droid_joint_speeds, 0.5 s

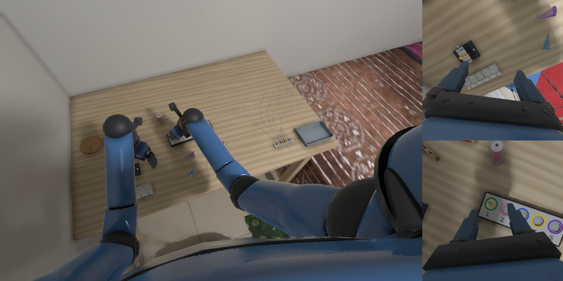R joints -15 22 73 11 -66 158, 662 -25 73, 41 29 -86, 57 -82 0, 59. L joints -11 15 102 0 -114 156, 526 127 148, 3 -2 -100, -59 -81 -1, 94. Torso joints 741. Camera 121 -20 853, 50 -15 -85, -29 -96 0

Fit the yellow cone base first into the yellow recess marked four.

[-0.05, 0.19, -0.46, 0.00, 0.27, 0.00, 0.62, 0.00, 0.00, 0.00, 0.00, 0.00, 0.00, 0.00, 0.000]
